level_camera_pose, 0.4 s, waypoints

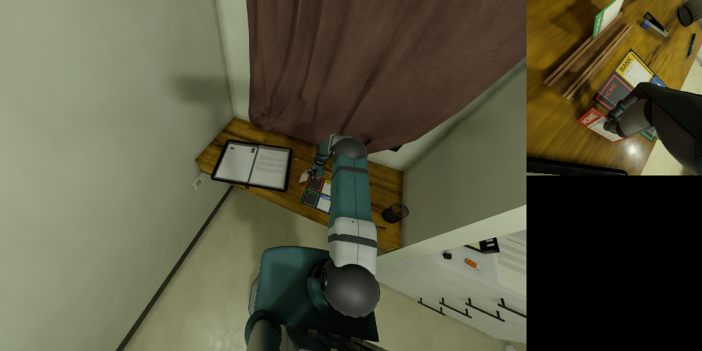R 281 878 618, -53 81 24, 68 58 -45, 0, tips 15 38 124, 21 49 125, 5 52 125. Base. Camera 1734, 0 82 57, 100 0 0
R570719405447581524568558455000t500500500i500500500m500500500 B500500500

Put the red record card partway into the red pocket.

R570720405447581525568558454002t500497500i500503501m500503500
